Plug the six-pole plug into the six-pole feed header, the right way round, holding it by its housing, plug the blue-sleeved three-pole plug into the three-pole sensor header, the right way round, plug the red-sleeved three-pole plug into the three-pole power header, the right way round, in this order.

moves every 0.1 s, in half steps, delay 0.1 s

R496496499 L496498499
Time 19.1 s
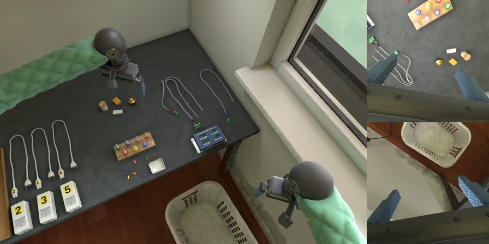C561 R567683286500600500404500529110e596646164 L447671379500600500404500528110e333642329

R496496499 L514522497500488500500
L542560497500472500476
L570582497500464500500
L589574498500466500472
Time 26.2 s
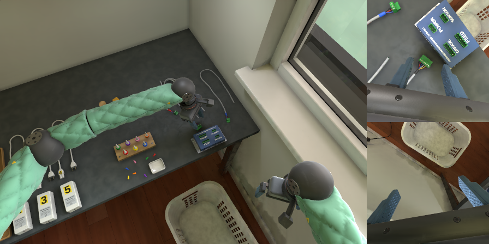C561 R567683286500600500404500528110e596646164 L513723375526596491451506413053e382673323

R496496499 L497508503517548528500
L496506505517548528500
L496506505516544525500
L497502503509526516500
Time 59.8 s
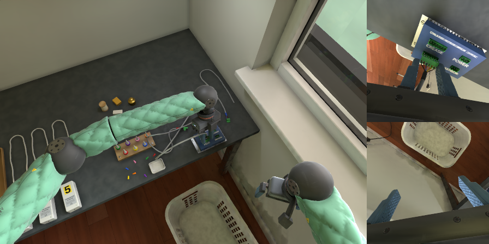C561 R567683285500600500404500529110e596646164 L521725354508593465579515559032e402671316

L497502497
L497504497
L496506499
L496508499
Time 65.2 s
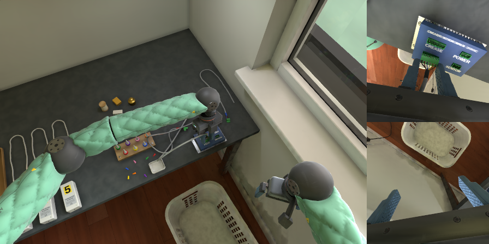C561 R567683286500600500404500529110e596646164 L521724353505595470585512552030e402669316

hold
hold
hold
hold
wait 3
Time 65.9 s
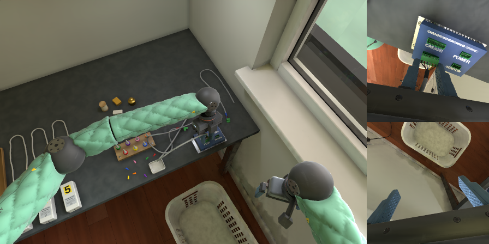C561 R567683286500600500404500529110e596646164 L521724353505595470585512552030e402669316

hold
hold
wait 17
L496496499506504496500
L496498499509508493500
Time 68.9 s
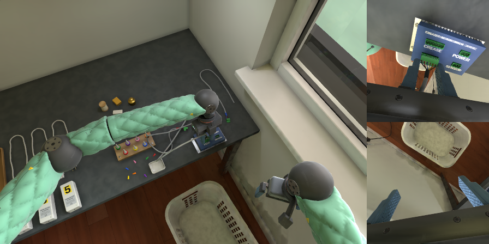C561 R567683286500600500404500529110e596646164 L521725353507596474587507548030e400670317

hold
L497506497503502499500
L497508497506506496500
L497512497504508495500
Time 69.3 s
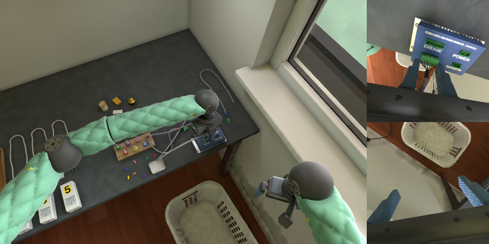C561 R567683286500600500404500529110e596646164 L521725353507597475588506548030e399670318

L497514497501508496500
L497514497501506496500
L498512495503504493500
hold
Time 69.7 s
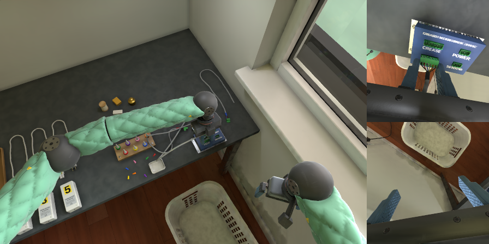C561 R567683286500600500404500529110e596646164 L521726353509597477590502543030e398670318

L497510497500500500500
L497504497
L497496497
hold
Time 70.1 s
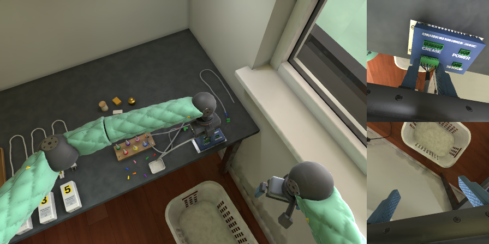C561 R567683286500600500404500529110e596646164 L521727353510597478591500542030e397671319

hold
hold
hold
L497496497500500500510
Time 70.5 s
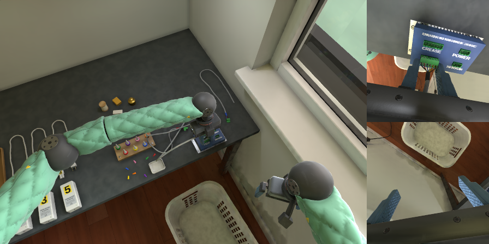C561 R567683286500600500404500528110e596646164 L521727353510597478591500542030e396671319

L497496497500500500504
hold
hold
hold
hold
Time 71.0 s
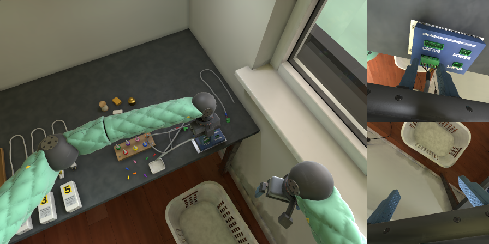C561 R567683286500600500404500528110e596646164 L521726353510597478591500542034e396671319

hold
hold
L498488499491500495500
L499482497482500491500
L496482499478500490500
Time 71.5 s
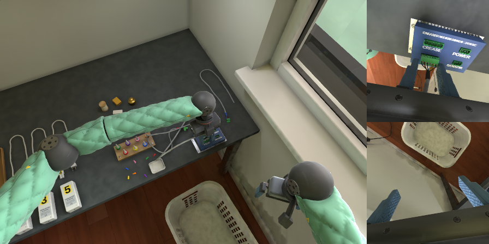C561 R567683286500600500404500529110e596646164 L521725353512596474591500543034e396671319

L500484496480500490500
L499488497488500493500
L499492497
hold
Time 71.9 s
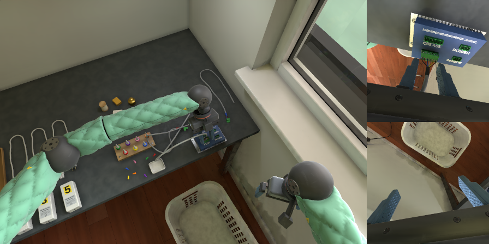C561 R567683286500600500404500529110e596646164 L521723353517591463591500542034e396674318

L496496499
L496496499500500500493
hold
hold
hold
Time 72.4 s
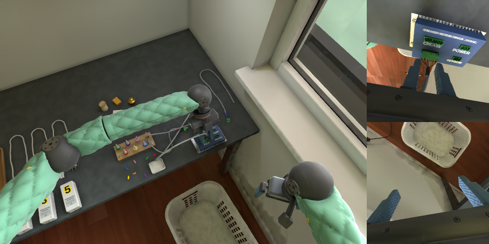C561 R567683286500600500404500529110e596646164 L521723353517591463591500542027e396674318

hold
hold
L497502497
L497506497
L497512497
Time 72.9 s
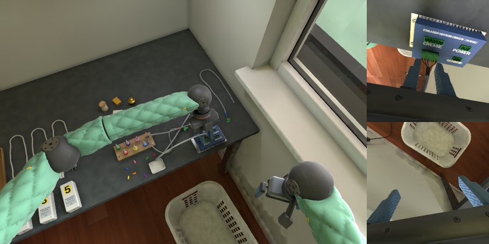C561 R567683286500600500404500529110e596646164 L521724353517591463591500542027e396674318

L497514497
L498520495
L498528493
L499534491
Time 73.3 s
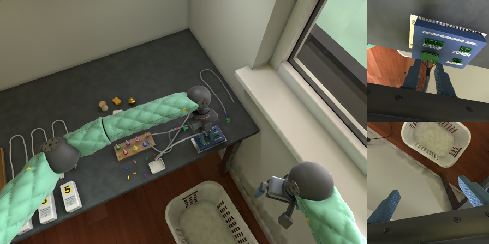C561 R567683285500600500404500529110e596646164 L521724353518592464591499542027e396674318

L499536491
L498524493
L497512497
L497502497
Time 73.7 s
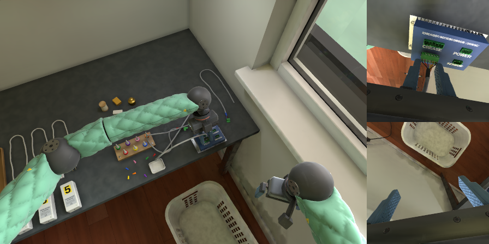C561 R567683285500600500404500529110e596646164 L521725353518592464591499542027e397675318

L496494499
L496492499
L496492499500500500500
hold
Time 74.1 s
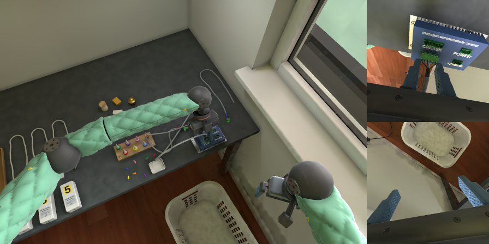C561 R568683286500600500404500529110e596647164 L521725353517591463591500542027e396675318

hold
R493496508500540500500 L493476506500500500510
R489498517500580500500 L488456515500500500514
R484498524500600500500 L485438522
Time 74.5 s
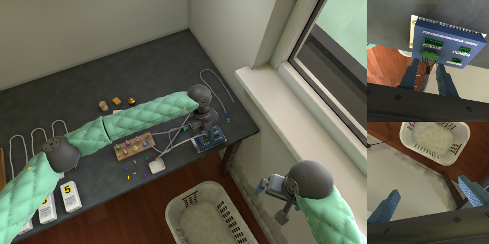C561 R567683287500600500411500546110e596646165 L520722354517591463591500542041e396674318

R484498526500600500500e497496542 L483434521
R481498533500602500500e495490547 L475424527502500501500e519468496
R479500539501602498500e494492555 L463418531506500502500
R475502542501602498500e493498557 L438422534511500504500
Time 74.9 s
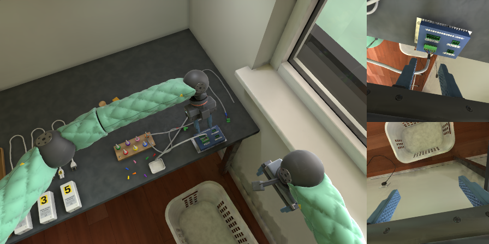C561 R564684293500600500464500593110e596645171 L516708360517592464591500542041e395666320

R475500544500600500500e491498561 L417420539515500506500
R474502546500602500500e490494558 L398426542516500508500
R473504548501600498500 L396438541516500508500
R474504552501602498500 L388446545514500508500
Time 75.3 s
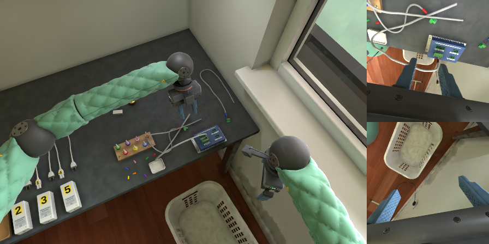C561 R559685303500600499535501594110e595643181 L499694368512596474591500542041e382658325

R473506554500600500487 L386452546512502507500
R472508556500602500500e483498571 L381458546510500506500
R471506558501600498460e482496570 L384464545511500504500
R471506559501602498469e478494573 L379470548511500504500
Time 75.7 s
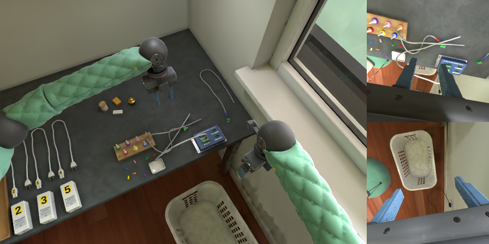C561 R554687315500600499588501547087e592643193 L476685378508598483591500542041e363651329

R470510561501602498462e475498576 L378478549510500506500
R471510564501602498500 L378484549510500506500
R474510563503600499500 L381490546510500506500
R474512563503602499500 L379496548510500506500
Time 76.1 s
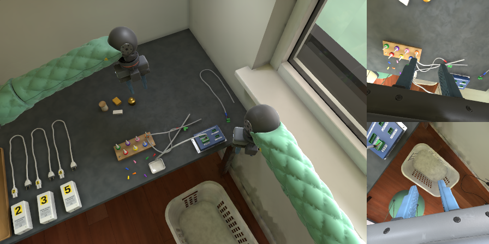C561 R548689328500600499597500476038e588641206 L451681389504599491591500542041e343647330

R474512563501602498500e466502577 L379496548509500504500
R475514565500602500500e462502582 L374496550509500504500
R477514566501602498500e460506581 L383496547509500505500
R480520567501602498500e457506578 L426498530507500505500
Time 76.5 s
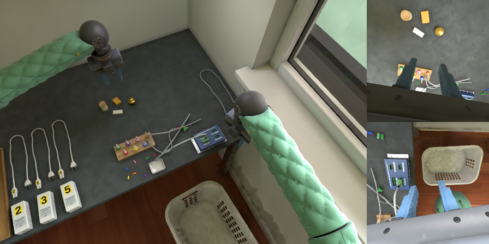C561 R544693342500600499556499417038e582640219 L426681399501600498591500542041e325646328

R483522566501600498500 L474498507
R486524570501602498500
R486524570501602498500
R485532572501600498500
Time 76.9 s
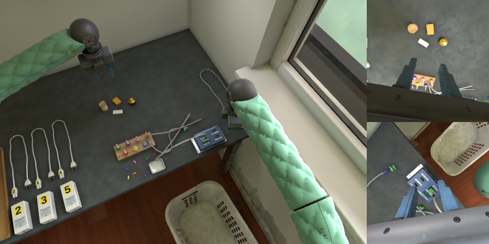C561 R541698356500600498487499401038e575641232 L420681402500600500591500542041e319646327

R488540575501602498500
R490550576501600498500 L496496499
R494554571503594499500
R495548552503568499500
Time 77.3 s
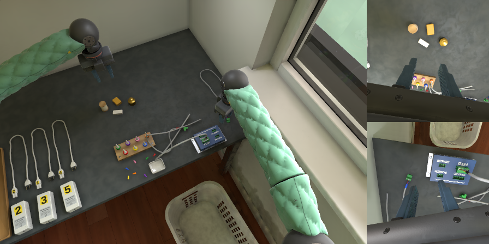C561 R539708372500600498425499434038e565645246 L420681402500600500591500542041e319646327

R498540533501544498500
R497536525501530498500e459524544 L500496496
R494538521501526498500e456494543 Le518506503
R495542518501522498500e449462544
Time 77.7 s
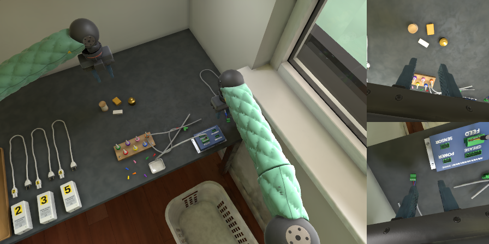C561 R538717380500600498408499461038e559649254 L420681402500600500591500542041e319646327

R499552515501516498500e443460547
R501542509502508501500e452474541
R500522500 L498496499
hold
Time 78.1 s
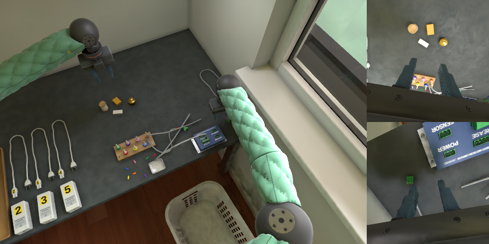C561 R538727383500600499404500471038e552639260 L420681402500600500591500542041e319645327

hold
hold
hold
L499498497
R497496497e479514522 L499498497
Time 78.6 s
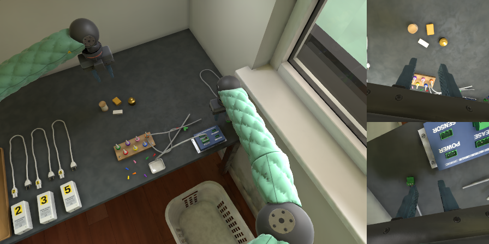C561 R538727383500600499404499471038e552638260 L420681402500600500591500542041e319646327

R497494497e477508521
Re479514520
hold
hold
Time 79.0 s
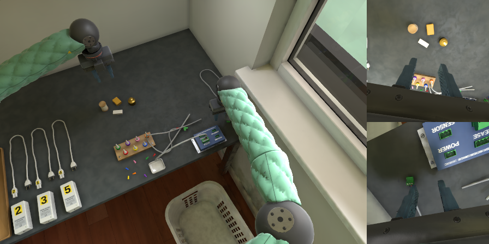C561 R538727383500600499404500470038e551637260 L420681402500600500591500542041e319646327

L541514484501486496500
L582528470503472493500
L608538460503466493500
L603536460501464492500
